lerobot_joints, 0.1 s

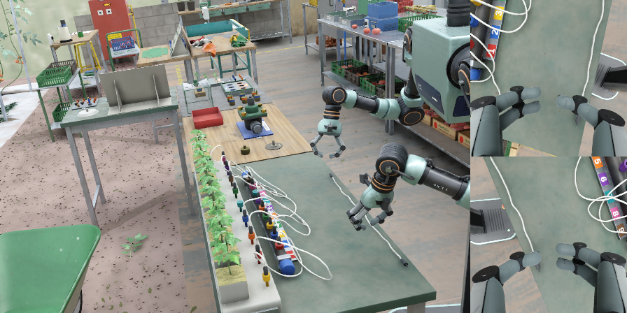R joints -6 25 124 40 -99 25, 409 -243 108, 20 28 -94, 98 -12 18, 20, tips 0 -19 130, 12 18 131, -12 18 130. L joints -17 27 135 36 -96 42, 358 236 108, 22 -24 -95, -92 -36 -13, 21, tips 0 19 129, 12 -18 130, -12 -18 130. Torso joints 813. Base. Camera 585 1362 843, 9 -91 -40, -99 -5 -12
{"right_j1.pos": -6.2, "right_j2.pos": 25.1, "right_j3.pos": 124.5, "right_j4.pos": 40.0, "right_j5.pos": -98.5, "right_j6.pos": 24.5, "right_grip.pos": 16, "right_thumb_x.pos": 0.0, "right_thumb_y.pos": -19.3, "right_thumb_z.pos": 129.6, "right_index_x.pos": 11.5, "right_index_y.pos": 18.0, "right_index_z.pos": 130.7, "right_middle_x.pos": -11.5, "right_middle_y.pos": 18.1, "right_middle_z.pos": 130.4, "left_j1.pos": -16.5, "left_j2.pos": 26.6, "left_j3.pos": 134.6, "left_j4.pos": 36.3, "left_j5.pos": -96.2, "left_j6.pos": 42.2, "left_grip.pos": 16, "left_thumb_x.pos": 0.0, "left_thumb_y.pos": 19.3, "left_thumb_z.pos": 129.5, "left_index_x.pos": 11.5, "left_index_y.pos": -18.5, "left_index_z.pos": 130.3, "left_middle_x.pos": -11.5, "left_middle_y.pos": -18.5, "left_middle_z.pos": 130.5, "t1.pos": 813.0, "forward.pos": 0.0, "left.pos": 0.0, "turn_left.pos": 0.0}

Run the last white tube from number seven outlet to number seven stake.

{"right_j1.pos": -4.9, "right_j2.pos": 17.8, "right_j3.pos": 121.3, "right_j4.pos": 25.0, "right_j5.pos": -107.5, "right_j6.pos": 9.2, "right_grip.pos": 16, "right_thumb_x.pos": 0.0, "right_thumb_y.pos": -19.7, "right_thumb_z.pos": 129.5, "right_index_x.pos": 11.5, "right_index_y.pos": 17.9, "right_index_z.pos": 130.8, "right_middle_x.pos": -11.5, "right_middle_y.pos": 18.6, "right_middle_z.pos": 130.5, "left_j1.pos": -21.3, "left_j2.pos": 18.4, "left_j3.pos": 135.8, "left_j4.pos": 22.2, "left_j5.pos": -105.4, "left_j6.pos": 32.9, "left_grip.pos": 16, "left_thumb_x.pos": 0.0, "left_thumb_y.pos": 19.6, "left_thumb_z.pos": 129.3, "left_index_x.pos": 11.5, "left_index_y.pos": -18.8, "left_index_z.pos": 130.3, "left_middle_x.pos": -11.5, "left_middle_y.pos": -19.1, "left_middle_z.pos": 130.3, "t1.pos": 813.0, "forward.pos": -0.1, "left.pos": 0.2, "turn_left.pos": 0.0}
